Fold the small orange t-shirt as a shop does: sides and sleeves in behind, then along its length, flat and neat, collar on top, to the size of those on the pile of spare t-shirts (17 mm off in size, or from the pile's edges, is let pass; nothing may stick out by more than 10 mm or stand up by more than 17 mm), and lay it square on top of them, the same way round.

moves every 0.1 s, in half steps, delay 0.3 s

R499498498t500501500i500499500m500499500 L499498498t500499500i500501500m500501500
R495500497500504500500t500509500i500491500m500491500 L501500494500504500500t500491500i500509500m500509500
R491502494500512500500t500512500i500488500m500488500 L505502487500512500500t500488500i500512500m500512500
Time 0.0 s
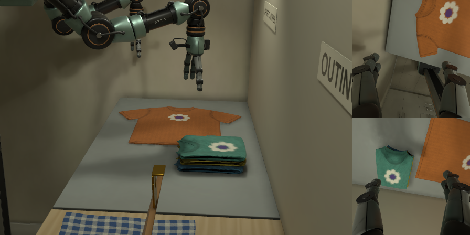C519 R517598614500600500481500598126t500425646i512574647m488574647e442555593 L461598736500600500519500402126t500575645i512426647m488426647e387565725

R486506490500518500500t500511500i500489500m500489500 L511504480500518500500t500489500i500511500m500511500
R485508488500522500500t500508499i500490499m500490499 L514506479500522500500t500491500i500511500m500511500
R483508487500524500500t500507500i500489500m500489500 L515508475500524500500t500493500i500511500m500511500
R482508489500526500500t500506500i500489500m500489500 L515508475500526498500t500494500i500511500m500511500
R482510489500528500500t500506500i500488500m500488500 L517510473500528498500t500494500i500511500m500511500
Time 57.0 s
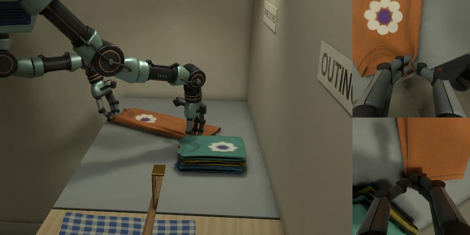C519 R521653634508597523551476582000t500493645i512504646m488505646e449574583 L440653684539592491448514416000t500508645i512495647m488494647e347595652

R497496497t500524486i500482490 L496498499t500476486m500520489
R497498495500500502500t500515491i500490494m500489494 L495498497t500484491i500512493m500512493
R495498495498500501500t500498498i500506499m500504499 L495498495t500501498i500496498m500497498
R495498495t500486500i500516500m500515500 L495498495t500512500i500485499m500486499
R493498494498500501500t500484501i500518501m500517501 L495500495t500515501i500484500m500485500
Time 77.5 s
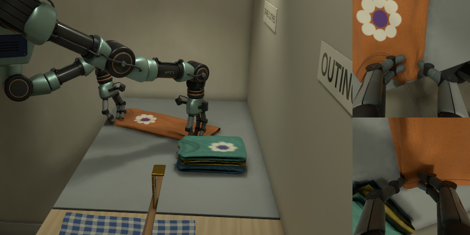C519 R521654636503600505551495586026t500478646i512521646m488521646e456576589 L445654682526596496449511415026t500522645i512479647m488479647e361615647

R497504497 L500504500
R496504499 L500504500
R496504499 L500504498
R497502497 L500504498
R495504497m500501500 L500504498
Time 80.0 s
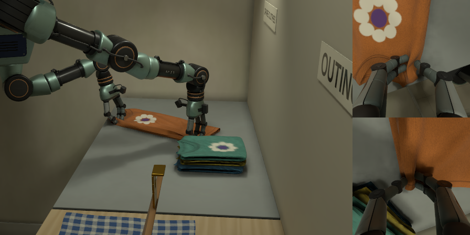C519 R521656636504600505551494586012t500485645i512514647m488514647e458572590 L446656682526596497449511415011t500514645i512487647m488484647e361615648

Rt500505500i500493499m500494500 Li500506500m500506500
Rt500501500i500497499m500494500 Lt500494499i500507499m500500499
Ri500498499m500494500 Lt500497498i500503498m500502499
R493506496t500503499i500497499m500497499 Lt500488494i500510495m500509496
Rt500512495i500490496m500492496 Lt500480489i500517491m500517494
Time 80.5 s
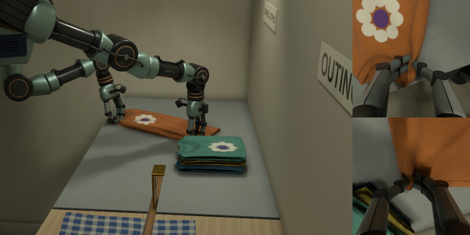C519 R522656636504600505551494586005t500488646i512510648m488510647e458571590 L446656682527596497449511415002t500509647i512492648m488488647e361615648

R493506494t500521490i500483493m500485492 Lt500473484i500522488m500522490
Rt500526485i500478489m500480489 Lm500521491
Ri500480490m500481490
hold
hold
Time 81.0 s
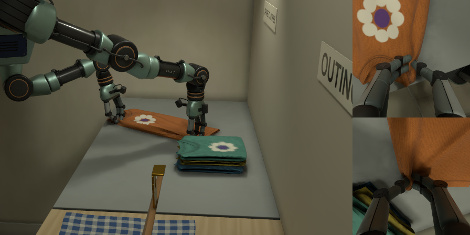C519 R522656636504600505551494586000t500490645i512508647m488507646e458571590 L446656682526596497449511415000t500508646i512493647m488490646e361615648

R493506494 L499506498
hold
hold
hold
hold
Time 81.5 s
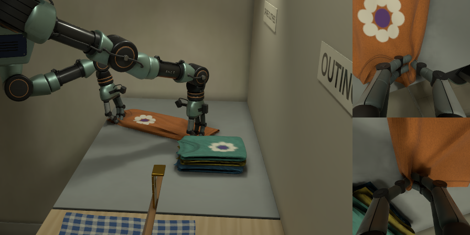C519 R522656636504600505551494586000t500491645i512506646m488507646e458572590 L446656682526596497449511415000t500508646i512493647m488490646e361615648

hold
hold
hold
hold
hold
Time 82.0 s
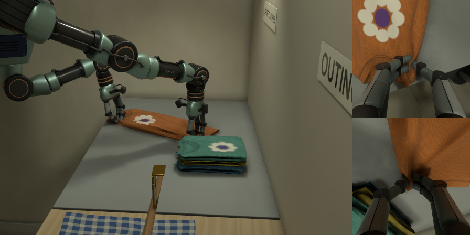C519 R522656636504600505551494586000t500491645i512506646m488507646e458572590 L446656682526596497449511415000t500508646i512493647m488490646e361615648

R495502497 L498500501499500498500
R496496499502498500500 L499494504499500496500
R497490503504498499500 L500490506500500494500
R499486504505500497500 L502486507500500492500
R500480506505500495500t500523487 L502482509500500492500
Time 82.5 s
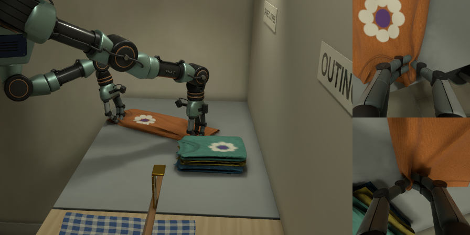C519 R522656636504600505551494586000t500491645i512506646m488507646e458571590 L446656682527596496449511415000t500508646i512493647m488490646e361615648

R502478507505500495500 L503480511500500494500
R502478509507500496500 L505480512500502494500
R504478509507500496500 L505480512500502494500
R504480509507500496500 L507480512501500494500
R507476512507500496500 L507478514503500495500
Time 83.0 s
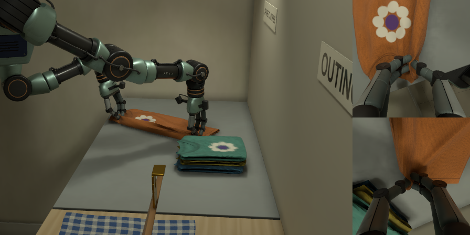C519 R522653638506599509550489586000t500491645i512506646m488506646e455578588 L447653684533594496449514415000t500508646i512493647m488491646e359616651

R507476512507500496500 L509476515505500497500
R509474515508500494500 L508476517507500498500
R508476517508502494500 L510474517507500498500
R510476519508502494500 L512474519507500498500
R510474519508500494500 L511474521507500498500
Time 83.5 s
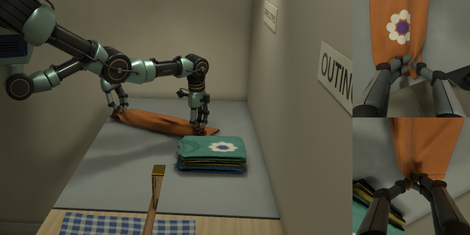C519 R525647642510598516550481584000t500492644i512506646m488506646e453580588 L449647688537593498450518416000t500508646i512493647m488491646e359616655

R512472519508500492500 L511476521507500498500
R511472521508500492500 L513474522507500498500
R511474521510500492500 L513474522509498498500
R511476523510500492500 L513474522
R512474524511502490500 L513474522506500500500
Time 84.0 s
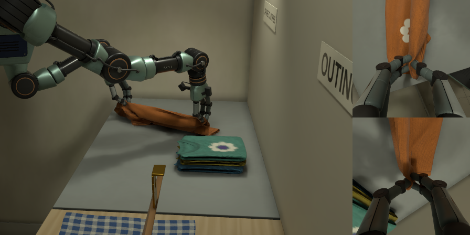C519 R528641648516596523549472582000t500492644i512506646m488506646e453580589 L453641694539592504450524417000t500508646i512493647m488491646e363615658

R512474524509502490500 L512476524506500500500
R513476522511500490500 L512476524506498500500
R511478521511500490500 L512476524506498500500
R512478519511502490500 L513476522
R510480519511502490500 L513478520504500501500
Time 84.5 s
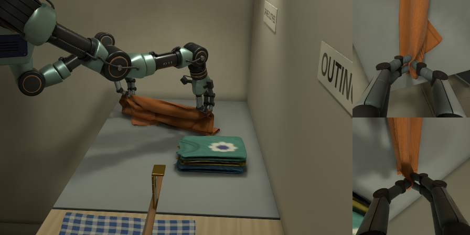C519 R532635654523592530548462579000t500492644i512506646m488506646e453579590 L456635700539592509451529418000t500508646i512493647m488491646e368614662

R512480519511502488500 L513478522506498501500
R511482521513502489500 L513480522505498503500
R511480521514502487500 L511480521503498503500
R510482519514502487500 L511480521503498503500
R508484518514502487500 L512480519505498503500
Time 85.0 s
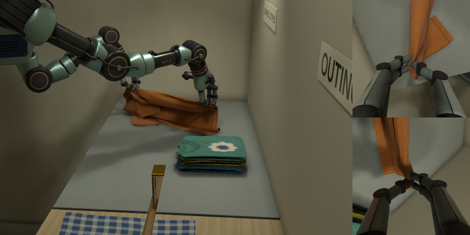C519 R535630660531587538545451575000t500492644i512506646m488506646e452579591 L460629706539591513452532419000t500507646i512493647m488491646e373611667

R508484518513502489500 L512482518
R508484517511502488500 L512482518503498503500
R508486517511504488500 L510484519503498503500
R509486515513504489500 L510484517503498503500
R507488514513502489500 L508486517503498503500
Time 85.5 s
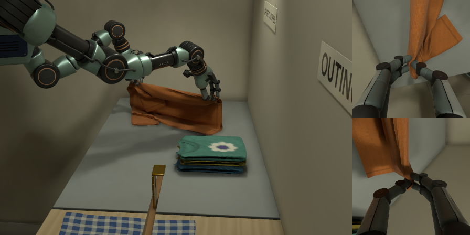C519 R539626667542577548540437567000t500492644i512506646m488506646e450581591 L464625712535592517452534419000t500507646i512493647m488491646e379608671

R507490512511502488500 L509486515503498503500
R505490512511504490500 L509486513503500503500
R505488512511504490500 L507488512503500505500
R505490512508502492500 L505490512503498505500
R504492509508502492500 L506490510
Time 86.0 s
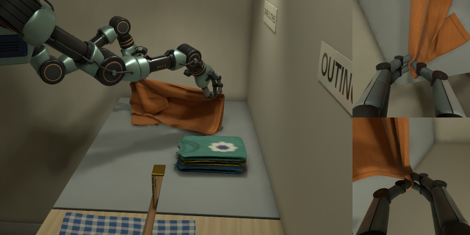C519 R542623671550567555534427559000t500492644i512506646m488506646e448582592 L467621717532592520452535419000t500507646i512493647m488491646e384605674

hold
R498496500
hold
hold
hold
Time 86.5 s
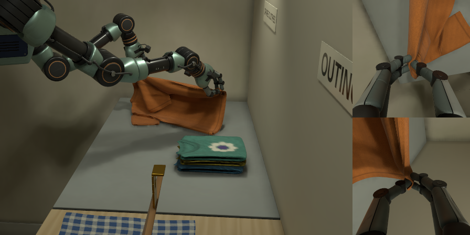C519 R543621674555560558531421553000t500492644i512506646m488506646e447583592 L468620720530593522452534419000t500507646i512493647m488491646e388602676

hold
hold
hold
hold
hold
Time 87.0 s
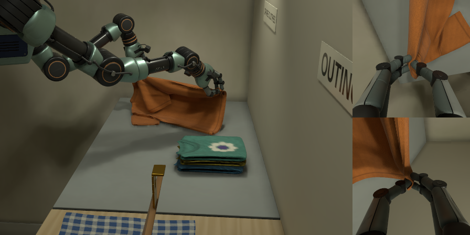C519 R543621674555561558531421553000t500492644i512506646m488506646e447583592 L468620720530593522452534419000t500507646i512493647m488491646e387603676

hold
R497500495498498501500 L495500495
R498504493497496503500 L492500490
R498504491497496505500 L491502487500498498500
R496506491495496505500 L491502487499498496500
